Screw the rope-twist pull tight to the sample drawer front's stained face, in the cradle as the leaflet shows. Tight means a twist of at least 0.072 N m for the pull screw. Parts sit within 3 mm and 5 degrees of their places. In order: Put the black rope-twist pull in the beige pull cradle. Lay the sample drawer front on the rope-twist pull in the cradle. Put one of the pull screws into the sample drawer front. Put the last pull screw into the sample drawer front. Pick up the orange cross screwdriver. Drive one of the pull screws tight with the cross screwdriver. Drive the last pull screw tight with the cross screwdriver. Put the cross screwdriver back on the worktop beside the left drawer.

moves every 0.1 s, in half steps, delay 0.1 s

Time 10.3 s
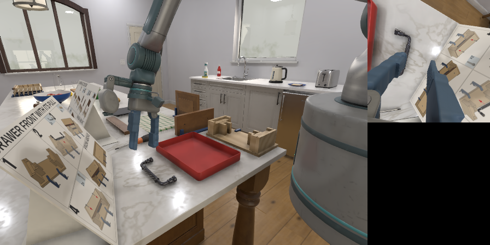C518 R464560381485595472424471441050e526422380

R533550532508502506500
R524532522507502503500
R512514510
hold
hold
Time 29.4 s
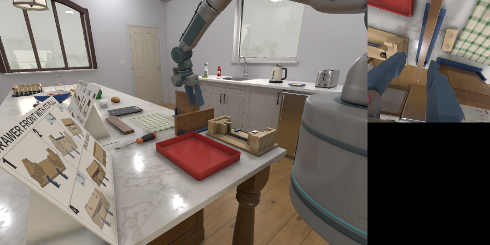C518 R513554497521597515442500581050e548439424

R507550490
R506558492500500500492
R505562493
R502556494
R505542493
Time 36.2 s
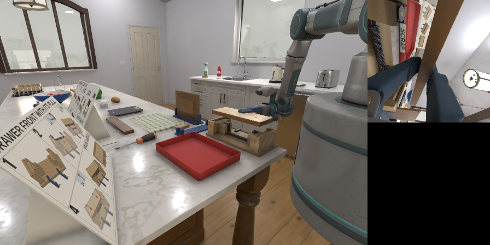C518 R563556460408498462502400501018e619469450

R499526497
R499534497
R498530499
R499526497
R499520497
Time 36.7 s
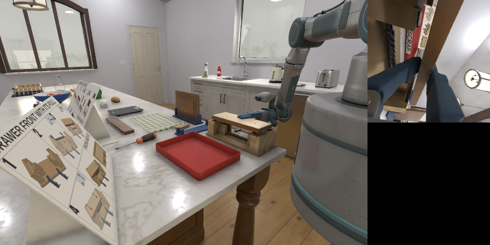C518 R562564460408498462502400501018e619476450

R500516496
R499512497
hold
R497502497501500498500
hold
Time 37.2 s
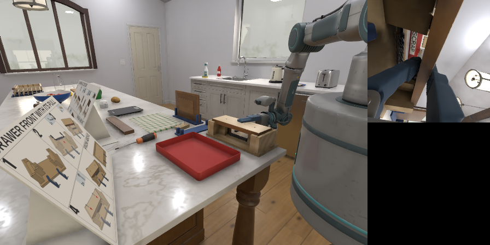C518 R563568460407498462502400501018e619481450

hold
R499496497
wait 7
R499496497500500500514
hold
hold
hold
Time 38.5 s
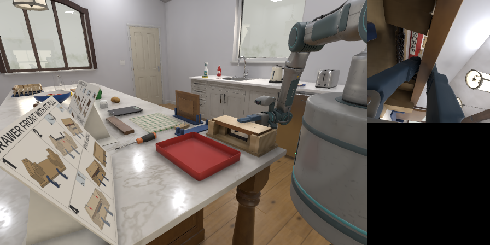C518 R563567460407499462501400501026e619480450

hold
R508498501500502500500
R517496511500506500500
R538494530500514500500
R557494547500522500500
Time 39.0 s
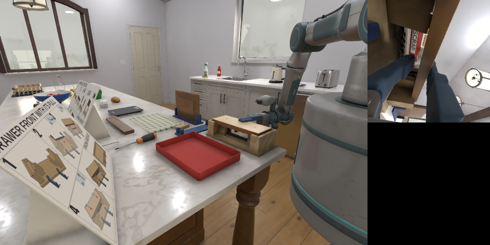C518 R565567462406498465501400501032e620480450

R560472546500522500500
R544436534502518501500
R522408518
R507400504
R500414498500500500500
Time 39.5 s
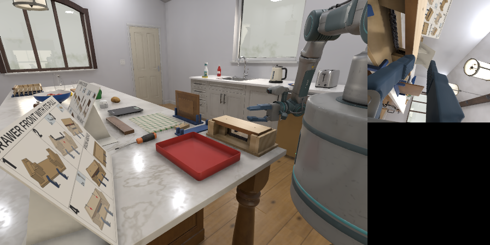C518 R576554471402499479501400500032e631471448

R498436498
R500464498
R500484498
R499494496
hold
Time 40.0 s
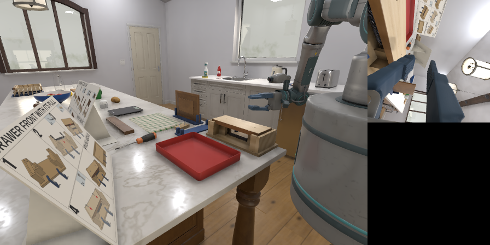C518 R576543472402499479501400500032e630458446

hold
R497498497503494497500
R491496496506486491500
R480496496512472482500
R472496495517460473500
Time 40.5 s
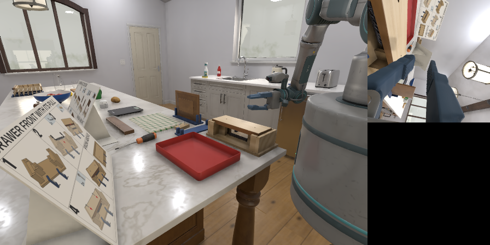C518 R575543471404503472498400497032e629457446

R468498496524450466500
R465500496526446463500
R465502497528446460500
R465506498527446460503
R465506502528446461503
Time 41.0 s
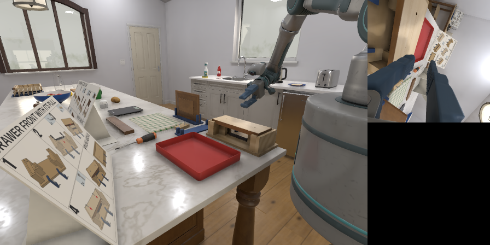C518 R566543471431540439474408470032e611448447

R465510504529446461500
R464510506530446461500
R461512506530446459500
R459514508531446461500
R457516511532446463500
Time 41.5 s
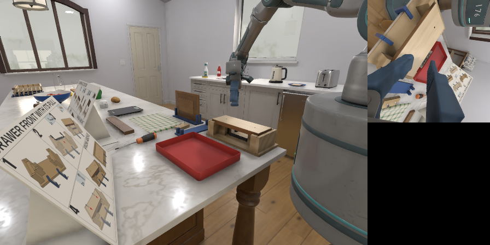C518 R557547473484572433469432434035e587443443

R456516514532446463500
R454516514533446464500
R452518515534446465500
R447520517534444466503
R444520519535444467503
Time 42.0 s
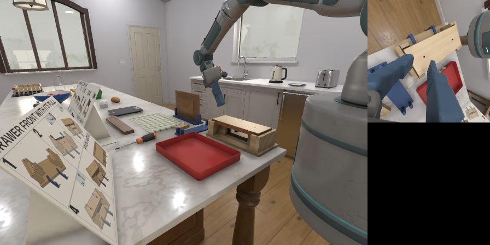C518 R545552478537585462491462408035e562443435

R440520520533444469500
R436522519533442471500
R433526520533440473500
R428528520532438475500
R423532522532438477500
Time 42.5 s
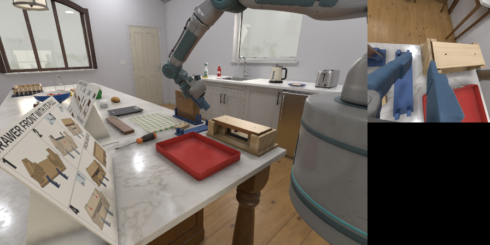C518 R527557484565575514534488407038e540450422

R416536521529436479500
R412542522529436481500
R411544519528438484500
R414548515524442487500
R429540510518452490500
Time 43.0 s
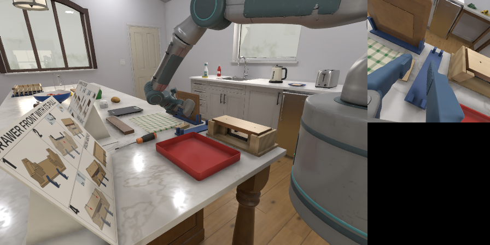C518 R504567490554554565577499436038e524463410

R450532507511466495500
R475518506506480499500
hold
hold
R506498499
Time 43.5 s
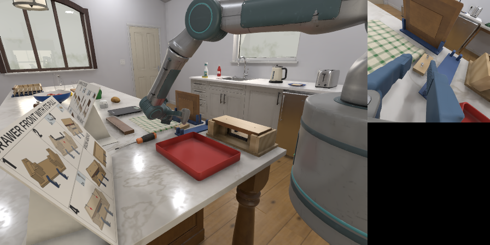C518 R493573492540547579589500454038e520472406

hold
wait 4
R507496501
R508496503
hold
R504498500
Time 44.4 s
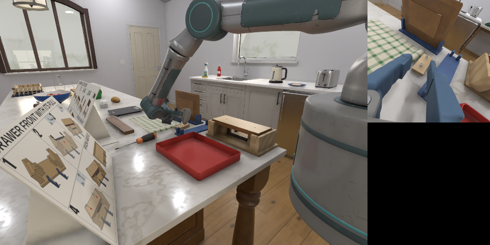C518 R494573492540547578589500454038e521471406

hold
hold
R506502511500500500493
R508508525500500500480
R511518539
R513524543500498500486
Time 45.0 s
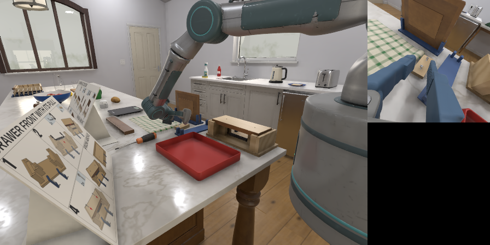C518 R495575495541547578589500454020e521473407

R511522535
R508518521
R505514511
R504512507
R502506504501500502500
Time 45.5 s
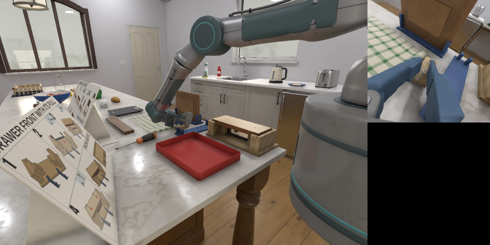C518 R496581502540547579589499455017e524482411

hold
hold
R502496499500500500491
hold
hold
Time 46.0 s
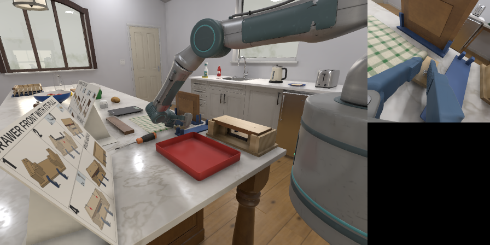C518 R496581503540547579589500455017e524484411

hold
hold
hold
hold
R504496500500500500497
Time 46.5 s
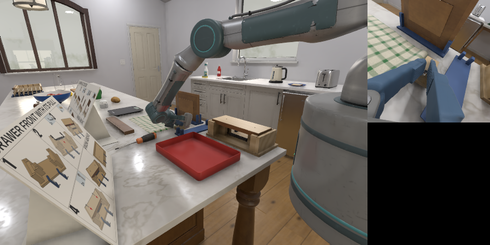C518 R496581503540547579589500455008e524484411

hold
hold
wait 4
R501496497
hold
hold
